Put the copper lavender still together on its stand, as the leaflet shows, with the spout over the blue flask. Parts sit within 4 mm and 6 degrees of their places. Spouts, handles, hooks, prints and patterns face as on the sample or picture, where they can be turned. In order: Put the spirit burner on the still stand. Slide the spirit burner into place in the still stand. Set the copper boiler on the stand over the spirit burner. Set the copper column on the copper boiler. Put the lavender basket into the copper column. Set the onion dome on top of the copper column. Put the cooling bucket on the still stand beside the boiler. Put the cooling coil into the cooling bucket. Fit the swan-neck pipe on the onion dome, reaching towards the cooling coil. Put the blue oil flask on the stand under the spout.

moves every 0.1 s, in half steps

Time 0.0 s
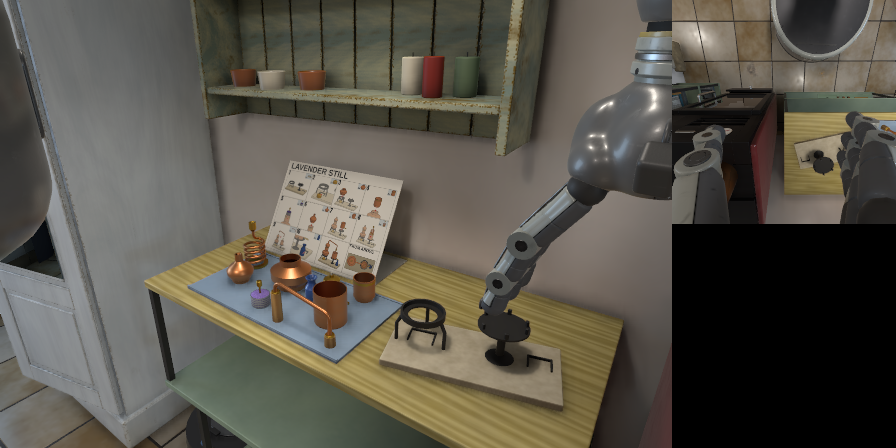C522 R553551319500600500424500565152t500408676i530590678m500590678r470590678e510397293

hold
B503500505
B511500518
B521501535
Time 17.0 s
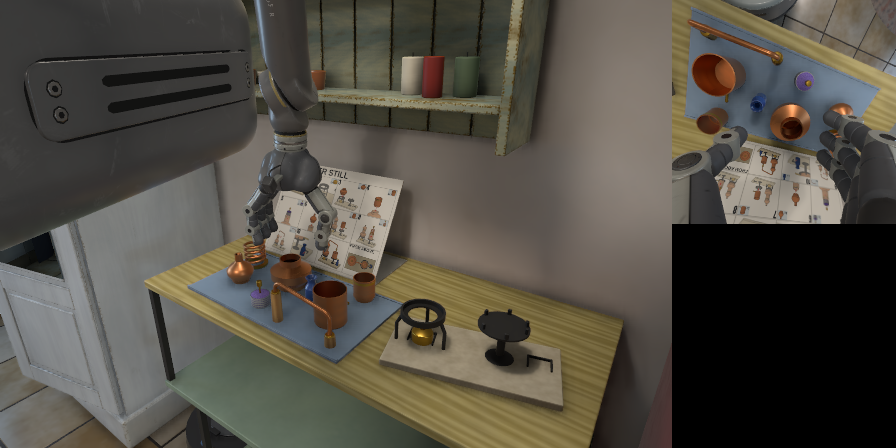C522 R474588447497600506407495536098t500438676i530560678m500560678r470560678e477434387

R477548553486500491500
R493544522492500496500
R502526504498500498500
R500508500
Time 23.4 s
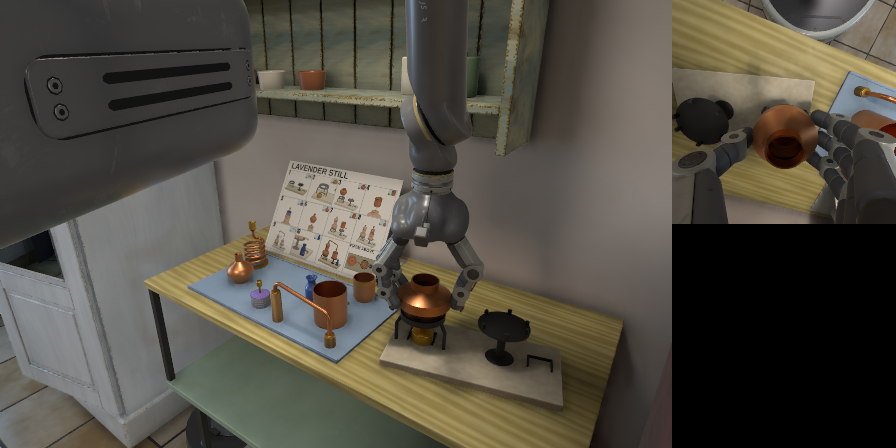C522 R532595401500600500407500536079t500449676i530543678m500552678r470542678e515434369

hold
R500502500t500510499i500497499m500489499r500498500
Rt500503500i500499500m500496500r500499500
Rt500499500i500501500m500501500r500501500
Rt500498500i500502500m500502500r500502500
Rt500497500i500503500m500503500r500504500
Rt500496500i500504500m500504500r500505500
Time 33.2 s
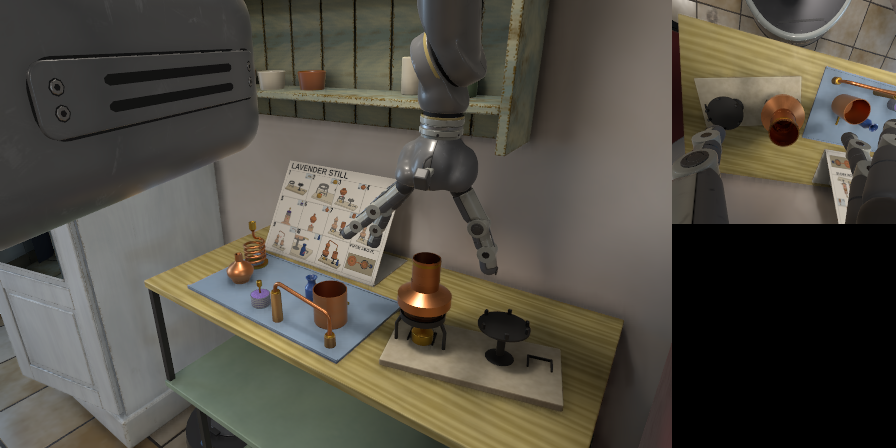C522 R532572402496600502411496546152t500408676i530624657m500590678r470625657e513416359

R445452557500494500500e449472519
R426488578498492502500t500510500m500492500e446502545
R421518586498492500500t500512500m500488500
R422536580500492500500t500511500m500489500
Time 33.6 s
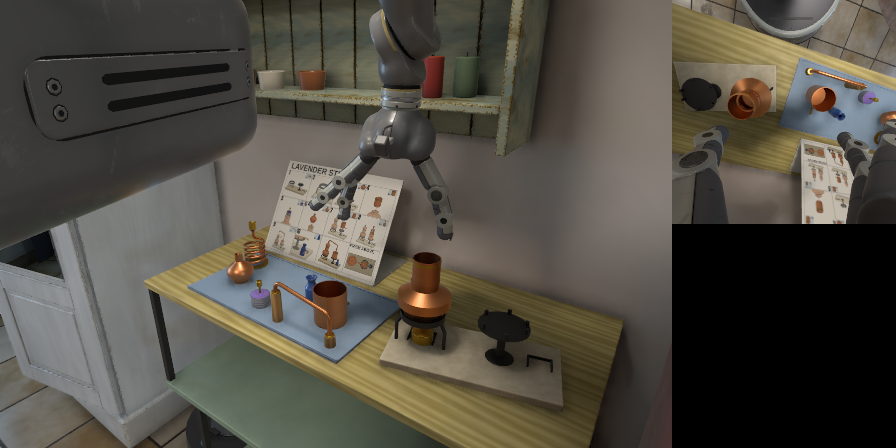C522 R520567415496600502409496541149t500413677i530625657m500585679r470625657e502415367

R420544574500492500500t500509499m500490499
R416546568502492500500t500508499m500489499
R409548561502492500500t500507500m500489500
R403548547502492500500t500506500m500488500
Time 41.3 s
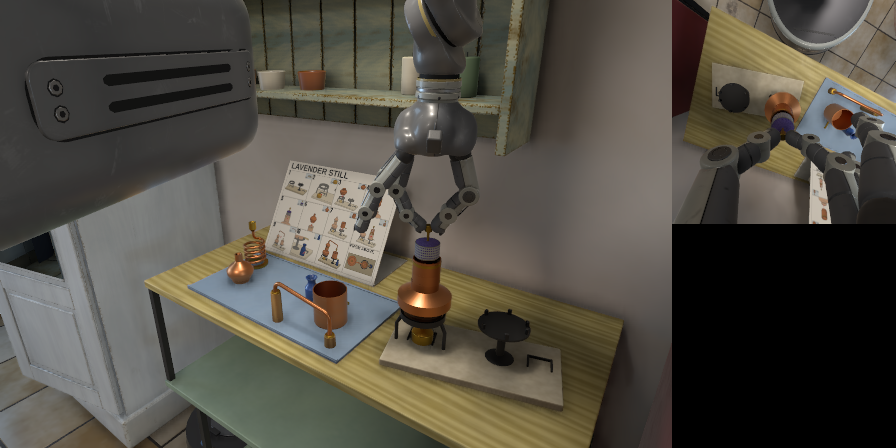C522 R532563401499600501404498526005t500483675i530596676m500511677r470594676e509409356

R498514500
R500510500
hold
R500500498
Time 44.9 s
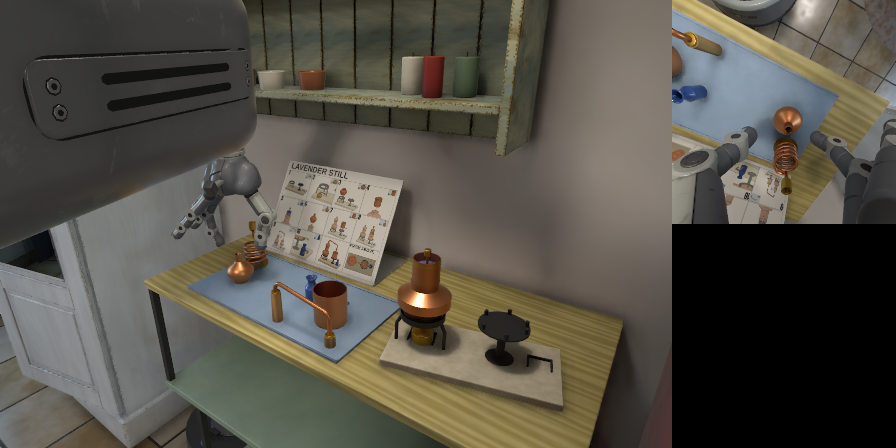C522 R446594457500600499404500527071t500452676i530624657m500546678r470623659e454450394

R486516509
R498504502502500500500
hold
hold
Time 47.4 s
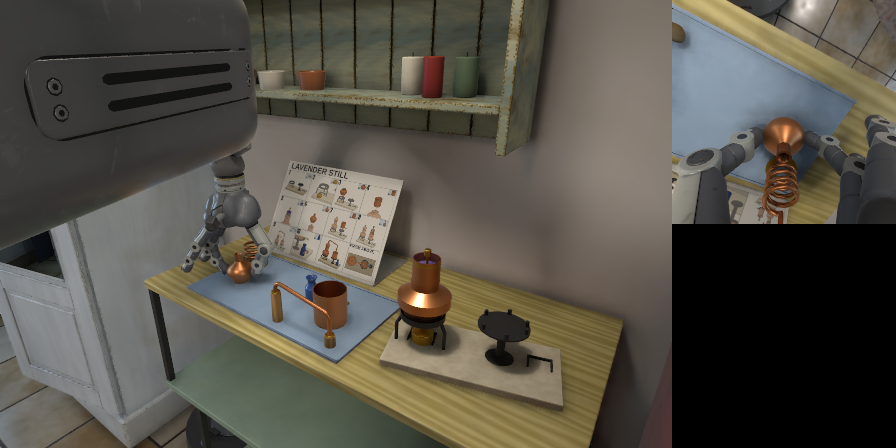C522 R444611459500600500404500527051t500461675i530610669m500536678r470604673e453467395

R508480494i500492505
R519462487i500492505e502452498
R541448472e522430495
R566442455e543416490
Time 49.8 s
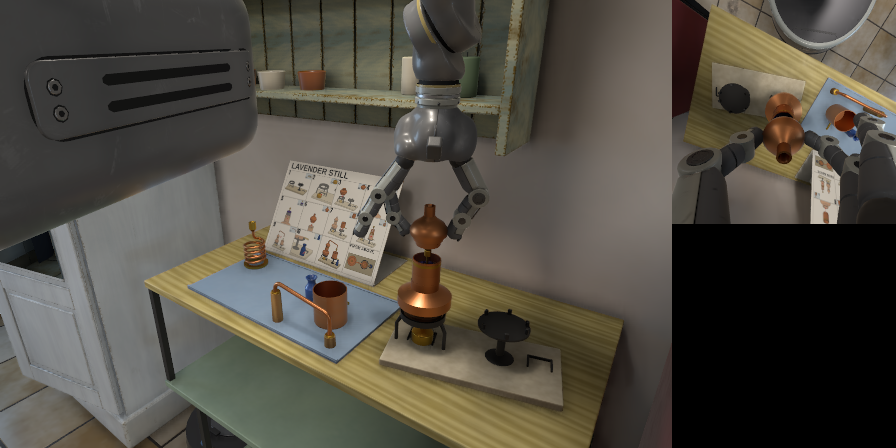C522 R532565401499600501404499526051t500461675i530599675m500536678r470605672e510410356

R500506500
R498512498500500502500
R498516498
R500516500
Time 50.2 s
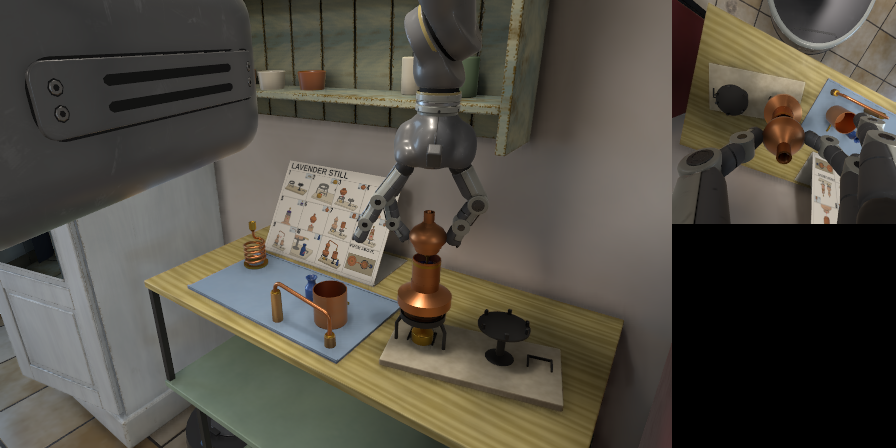C522 R532567401499600500404499526051t500461675i530599675m500536678r470605672e511412357

R500514500
R500514500
R500514500
R500512500
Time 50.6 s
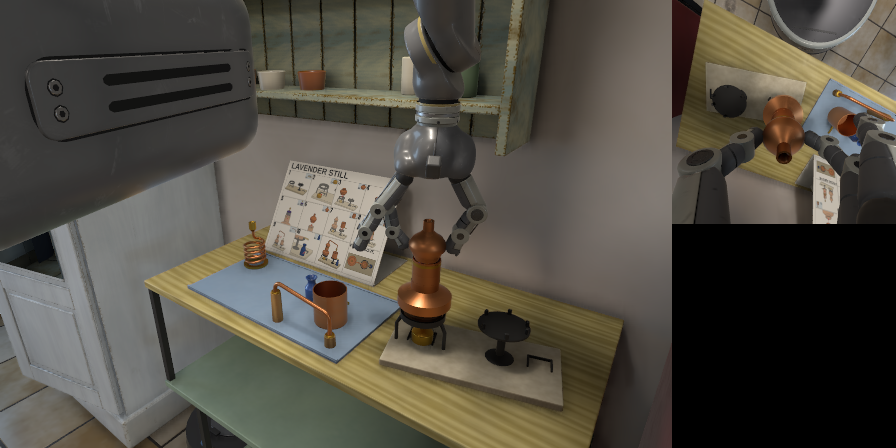C522 R532571401499600500404499526051t500461675i530599675m500536678r470605672e512414358

R500512500
R500512500
hold
hold
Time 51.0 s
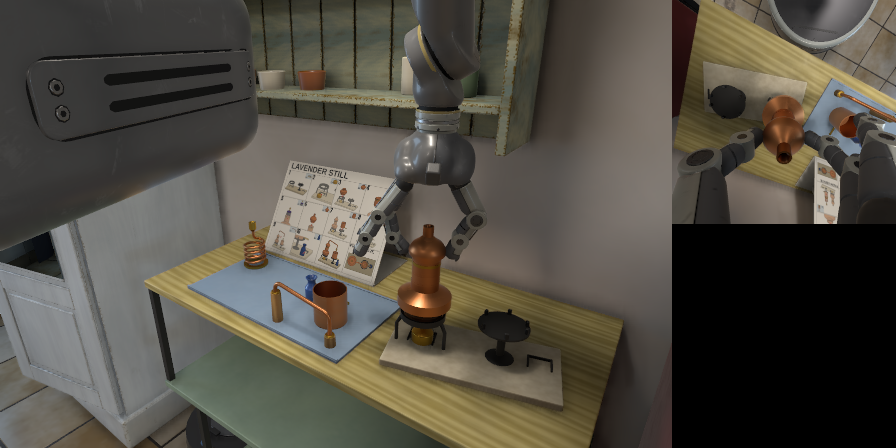C522 R532573401499600500404499526051t500461675i530599675m500536678r470605672e513416359

hold
R500500500t500510499m500485497r500502499
Rt500503499m500495499r500501500
Rt500499500m500501500
Rt500498500m500502500
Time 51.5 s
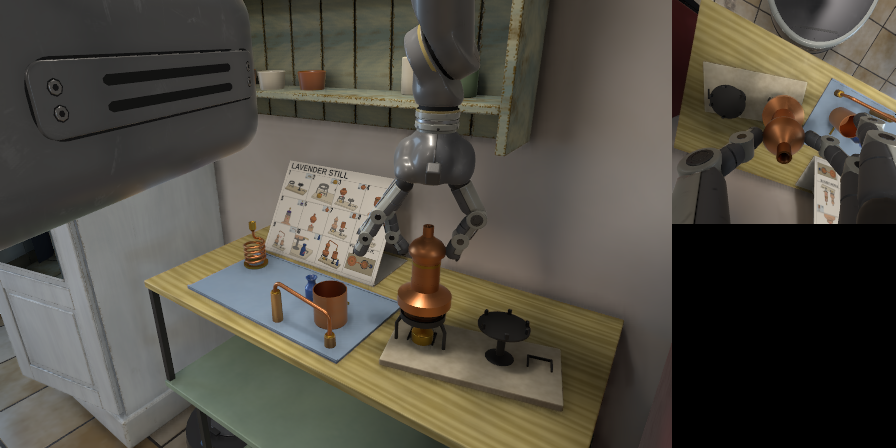C522 R532573401499600501404499526055t500460675i530599675m500538678r470605672e512416359

Rt500497500m500503500
Rt500496500m500504500
Rt500493500i500512492m500507500r500509494
Rt500495500i500519488r500515489
Ri500519487r500511492
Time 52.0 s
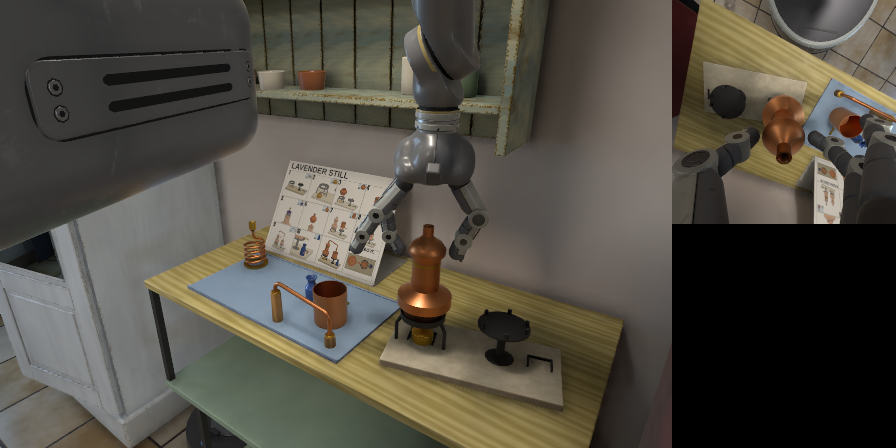C522 R532573401499600500404499526065t500455675i530605672m500543678r470609670e513416359

Ri500514490r500506495
R500496500r500506494
R498482498500502500500r500507494
R494466494500506500500i500505496
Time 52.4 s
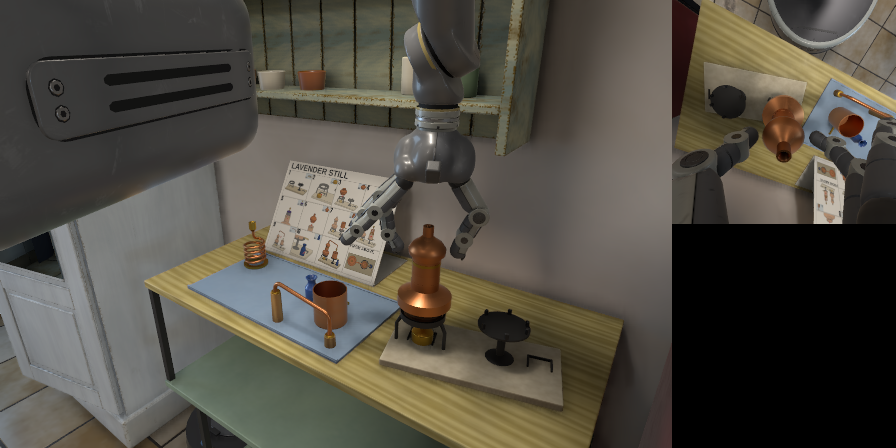C522 R532571401499600500404499527069t500453675i530620661m500545678r470621660e512415359

R473460477500516500500i500505496r500503497
R446466459500526500500t500496500m500503500r500501499
R418484466498538500500
R403498487498544500500m500503500
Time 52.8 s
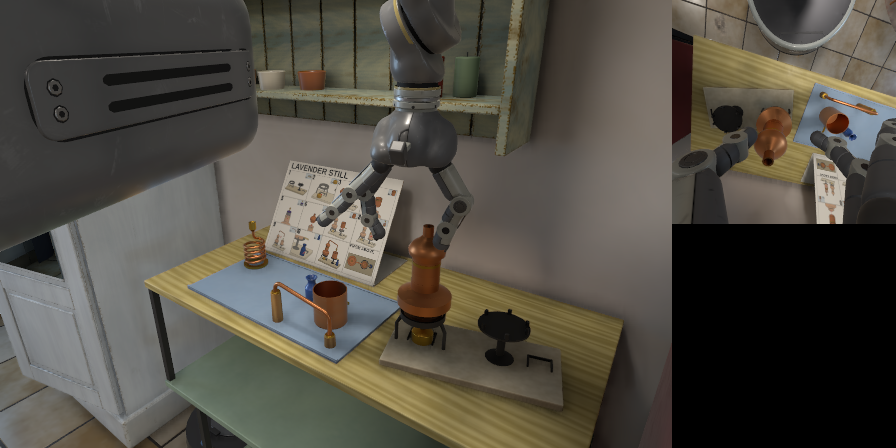C522 R524565395499600501409499541071t500452675i530623658m500546678r470624657e504406357

R406506531498546498500i500502498
R418508568498548498500
R429520586500546500500
R439538587500542500500e435548565
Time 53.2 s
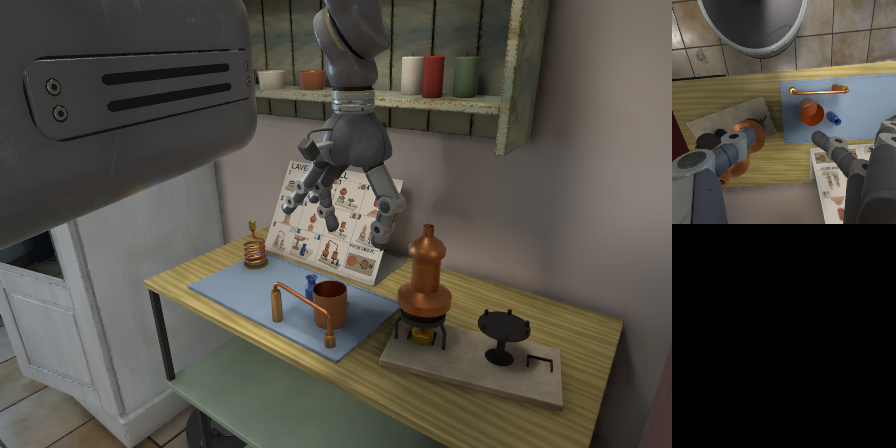C522 R502567406500600500433500574075t500450675i530623659m500548678r470625657e487408369

R452566572500530500500e450568568
R463588554500518500500
R478594533
R489586515502502500500i500503497
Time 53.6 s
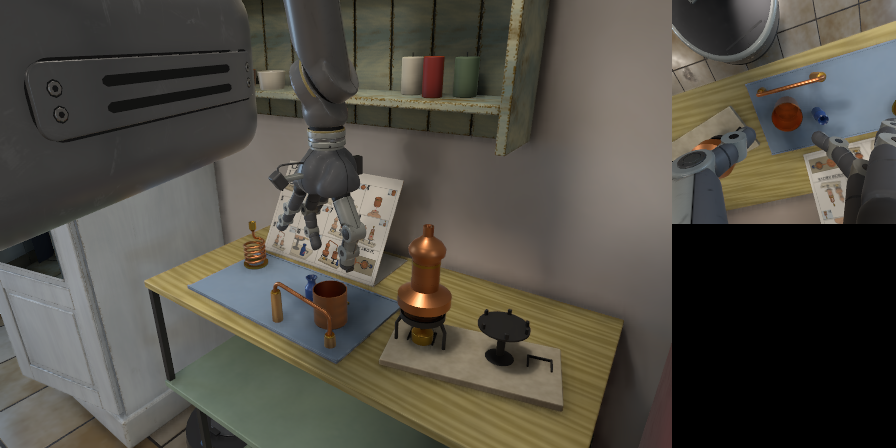C522 R494585418500600499446501584075t500450675i530623659m500548678r470625657e479425383

R496566506
R500546502
R502522500
R502506498
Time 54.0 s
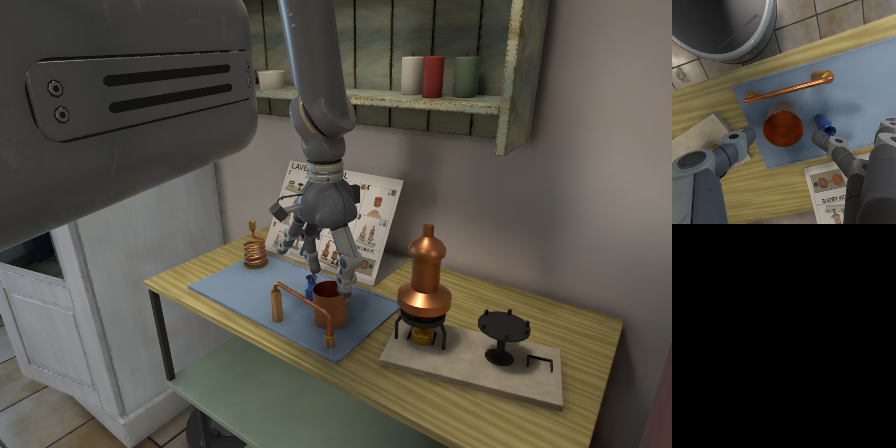C522 R493595419500600500446500584075t500450675i530622659m500548678r470625657e480434386

hold
hold
R500512498
R500524498
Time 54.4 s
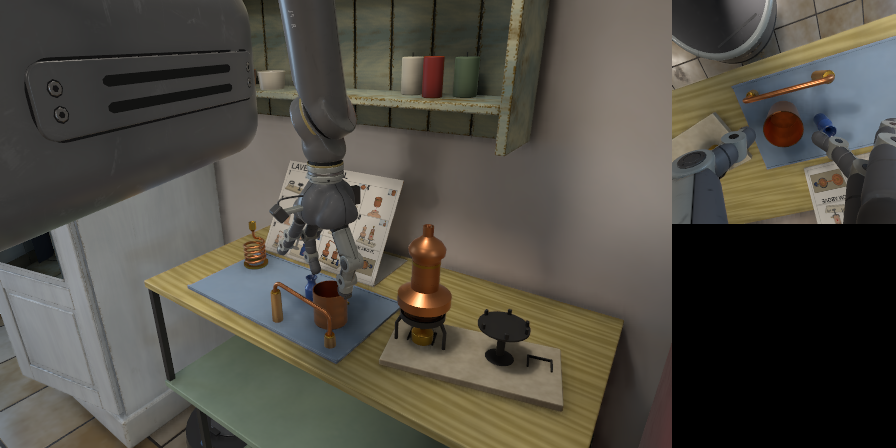C522 R493595419500600500446500584075t500450675i530622659m500548678r470625657e481435387

R502528498
R502526502
R500522500
R500516500
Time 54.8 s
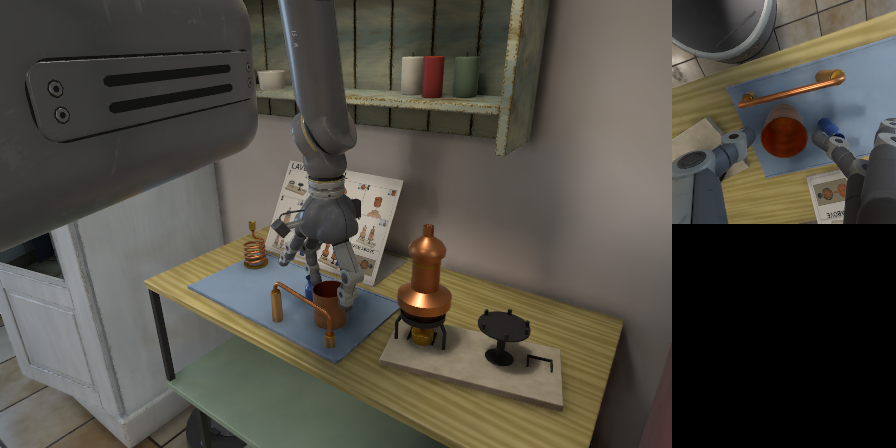C522 R493602419500600500446500584075t500450675i530622659m500548678r470625657e481440388

hold
R500502500
Rt500504500i500502498m500496500
Rt500512500m500488500
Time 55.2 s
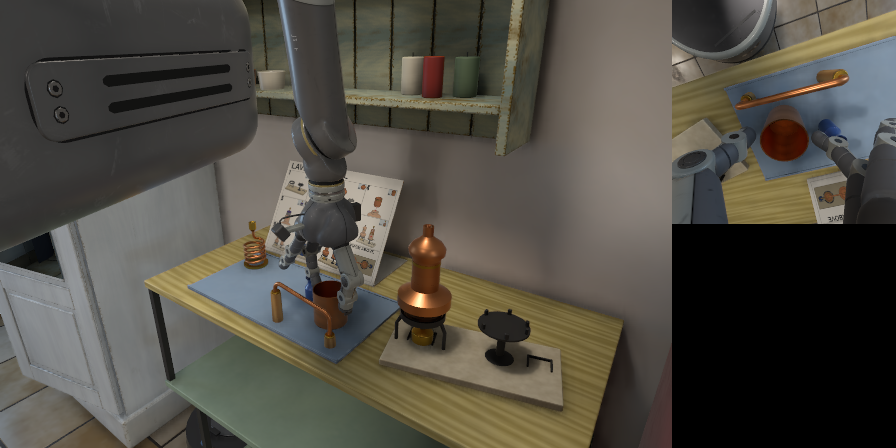C522 R493603419500600500446500584074t500450675i530622659m500548678r470625657e482441388

Rm500488500
Rt500502500m500498500
Rt500504500i500501499m500493499r500496503
Rt500509499i500497502m500485497r500493506
Rt500512498i500494505m500481496r500493506
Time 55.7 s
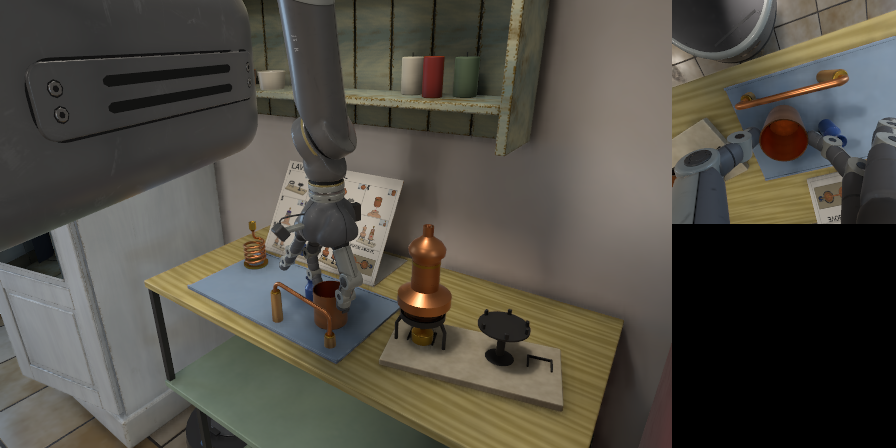C522 R493603419500600500446500584058t500458676i530619662m500539678r470621660e482441388

Ri500493505r500492506
Rt500514497i500495504m500480495r500492506
Ri500495503r500492506
Ri500494504r500492505
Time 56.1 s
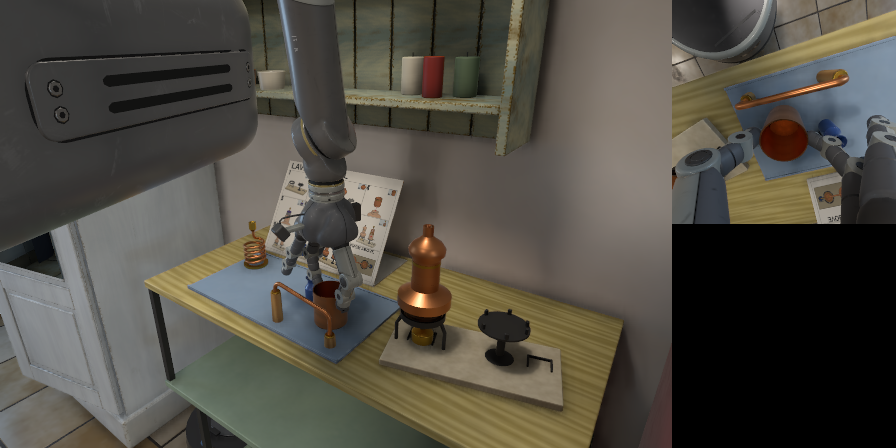C522 R493603419500600500446500584057t500459676i530612668m500539678r470613666e481441388

R500496500r500492505
R500478500i500494503r500492505
R500456500i500496502r500492505
R502426496500506500500i500496502
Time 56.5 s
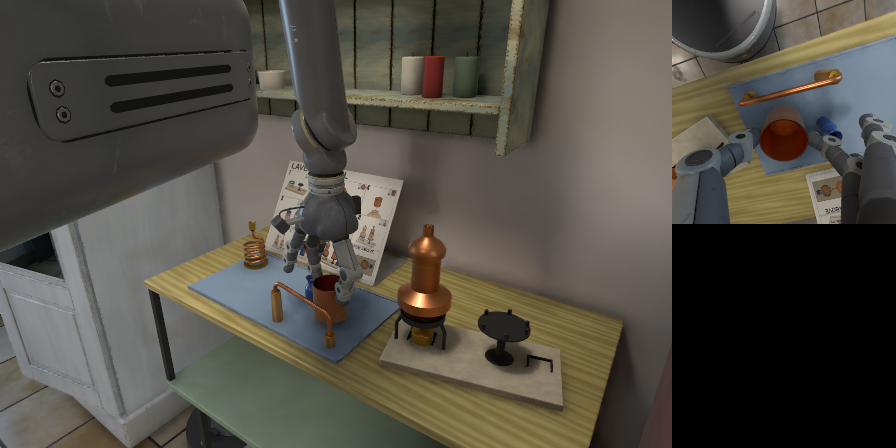C522 R493599419500600500446500584057t500459675i530603672m500539678r470602673e481436387

R502400492500514500500i500495503
R507384490500524500500
R511380483498532500500
R517380473498538500500e473404445
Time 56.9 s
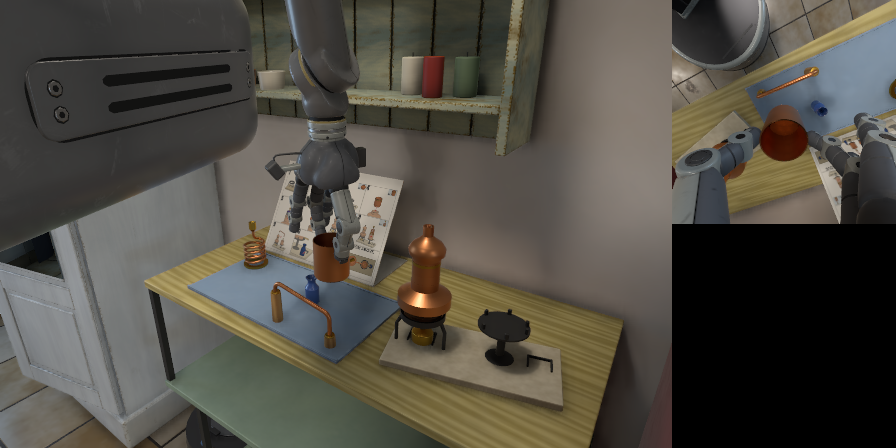C522 R495578417501600501458499591057t500459675i530599675m500539678r470599675e477416378

R524384461498540500500e473408439
R533396446500542502500e483418435
R544410430500544502500e494428432
R556436415498546500500e507446438
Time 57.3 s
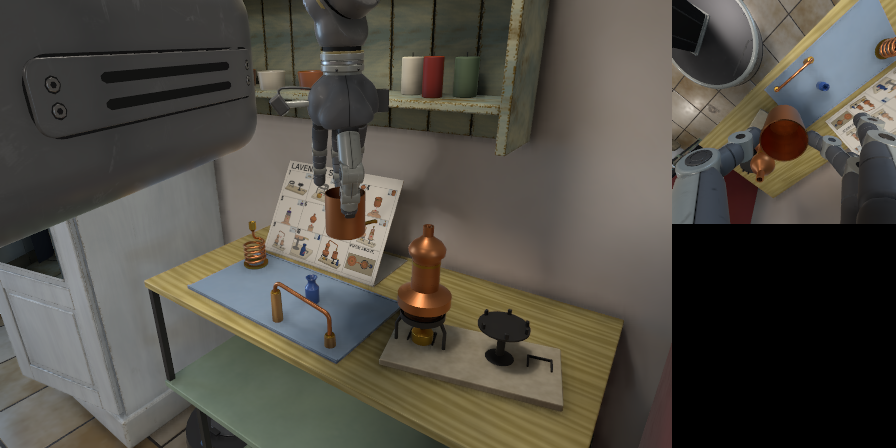C522 R502552405500600501492499600057t500459675i530599675m500539678r470599675e474397363

R569458407498546500500e521462449
R584480416498546500500e534482466
R600496431498546500500e545502482
R610514456498544500500
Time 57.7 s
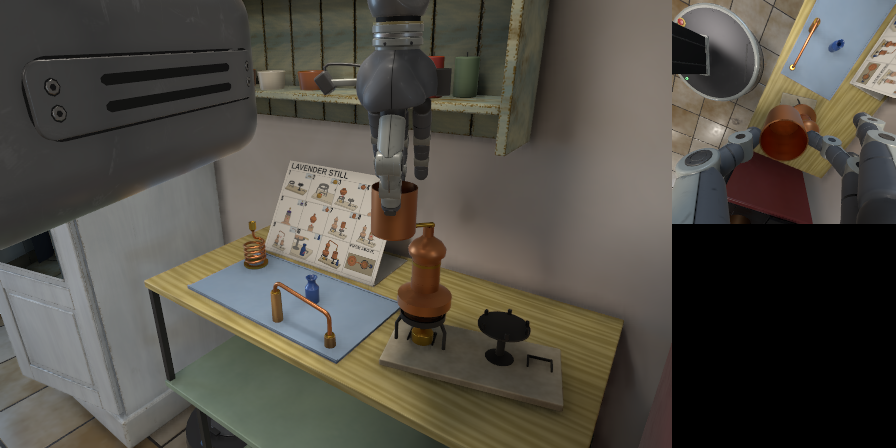C522 R517546389501600501523499597057t500459675i530599675m500539678r470599675e481392355

R617526480498544500500
R616540500498542500500
R611552514500540500500
R599566515500538498500
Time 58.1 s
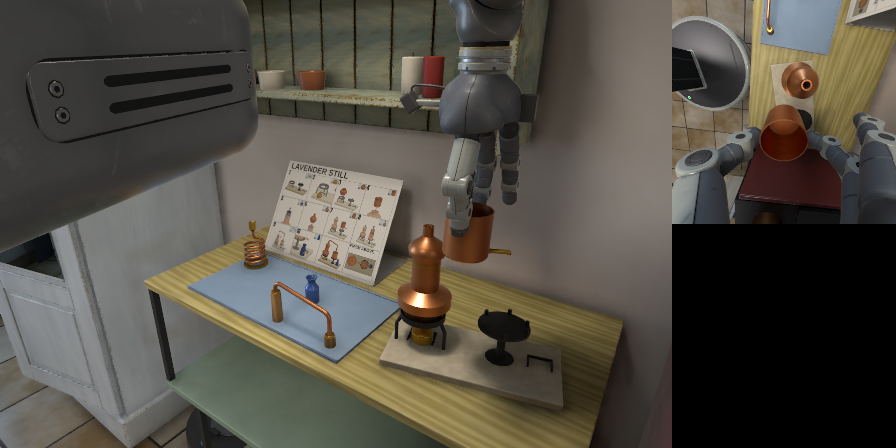C522 R542553385500600499553501585057t500459675i530599675m500539678r470599675e496404361

R585580514500536498500
R562590511502526498500
R540590508502516498500
R518572505502508496500
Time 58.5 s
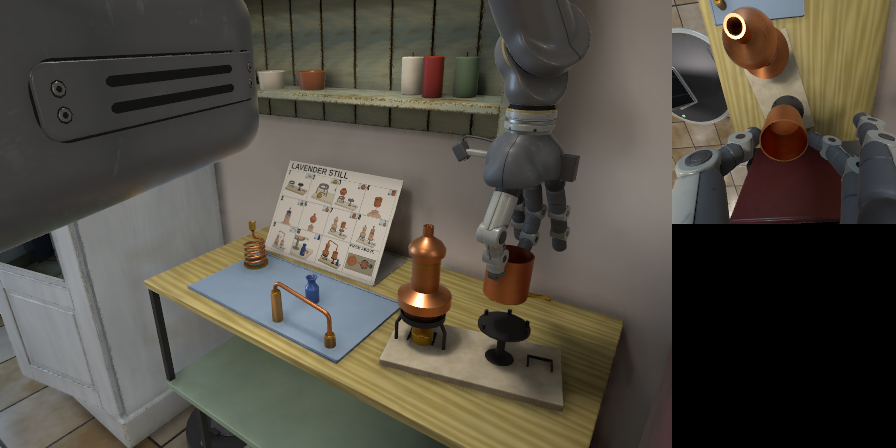C522 R560574388499600499573501569057t500459675i530599675m500539678r470599675e508424368

R504550504
R498524502
hold
hold
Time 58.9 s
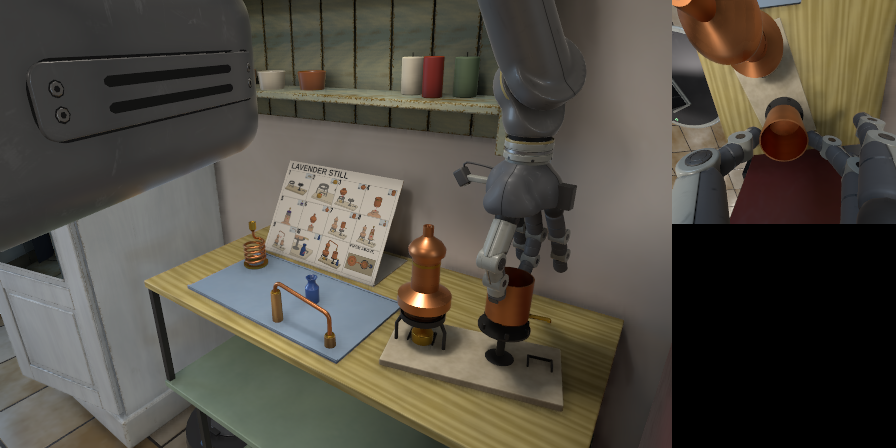C522 R561581388501600499573500568057t500459675i530599675m500539678r470599675e511429369

hold
hold
hold
R500502502
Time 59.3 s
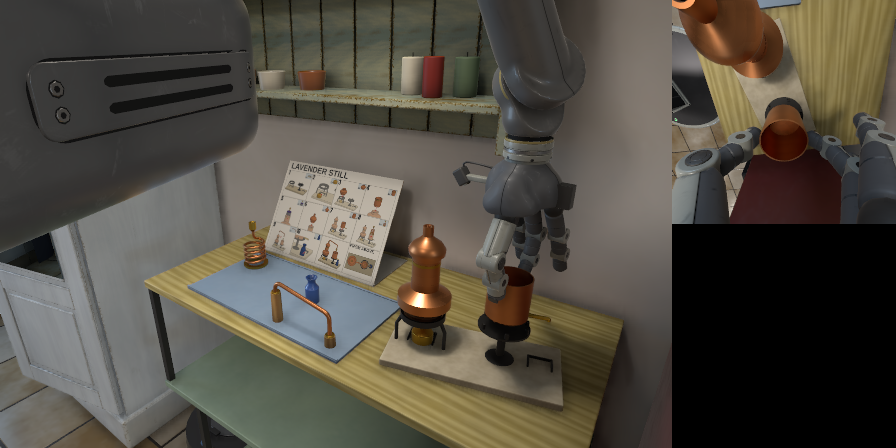C522 R561581389501600500573499568057t500459675i530599675m500539678r470599675e511428369

R500506502500500502500
R498508502
R500508500
R500510498
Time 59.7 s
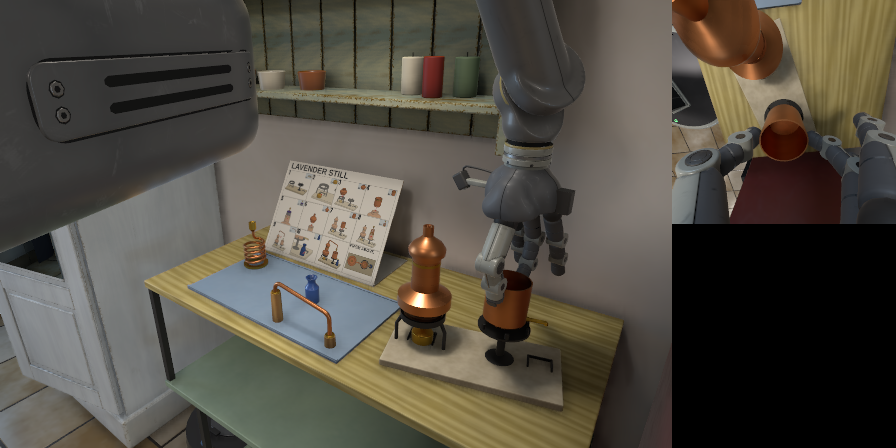C522 R561583389500600500573500568057t500459675i530599675m500539678r470599675e511430370

R500512498
R500514500
R500512500
R500506500
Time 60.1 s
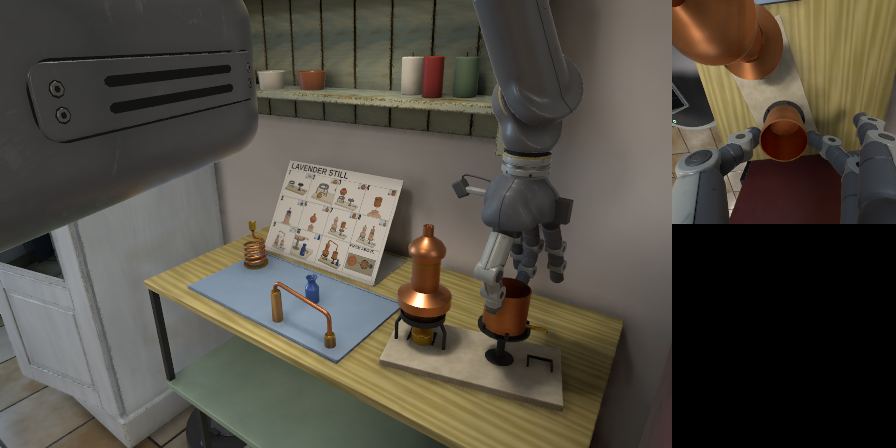C522 R561586389500600499573500568057t500459675i530599675m500539678r470599675e512433370

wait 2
Rt500507499m500490498
Rt500499500m500499500
Rt500498500m500501500
Rt500497500m500502500
Rt500497500m500503500
Rt500493500i500507496m500507500r500507496
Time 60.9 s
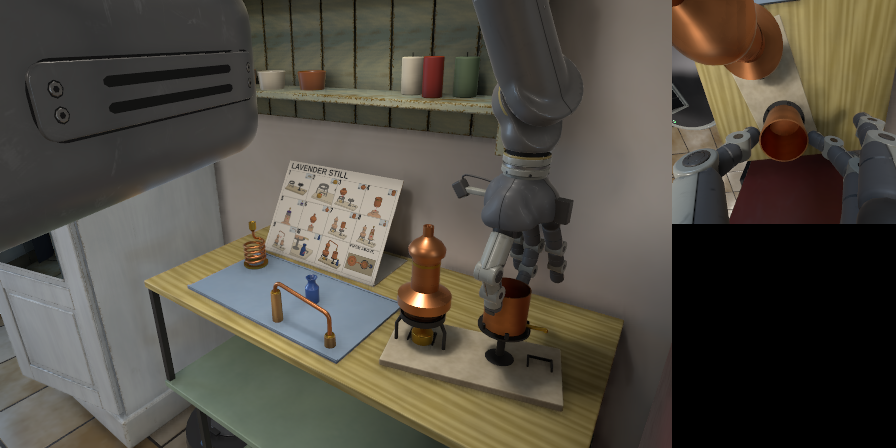C522 R561586389500600500573500568064t500455676i530599675m500542678r470599675e513433370

Rt500494500i500514491r500514491
Ri500515491r500515491
Ri500515490r500515490
Ri500512490r500513490
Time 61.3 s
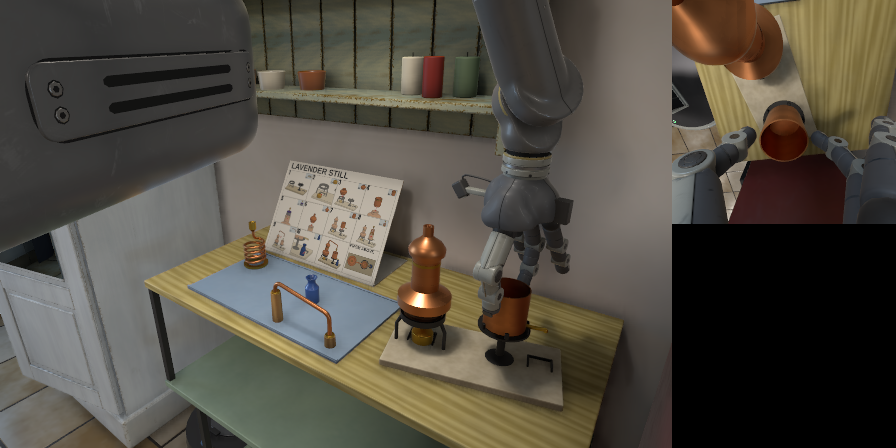C522 R561586389500600500573500568074t500450676i530617664m500548678r470618663e513433370

R500490500i500506494r500507494
R500472500i500505496r500505496
R492446504r500503497e470458500
R476422509e454440500
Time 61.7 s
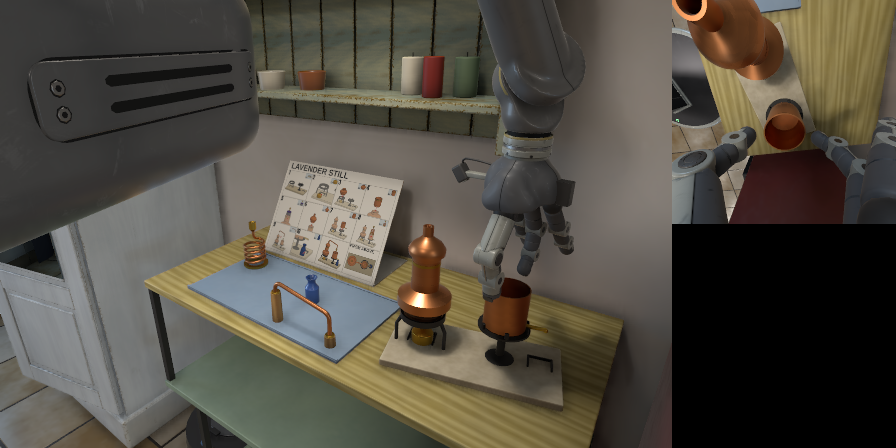C522 R560580389500600500573500568074t500450676i530620662m500548678r470623659e510428370

R453412520500498500500t500509500i500505495m500492500
R431416526t500512500m500488500r500503497
R412428536500496500500t500512500m500488500
R400442541t500512500m500488500
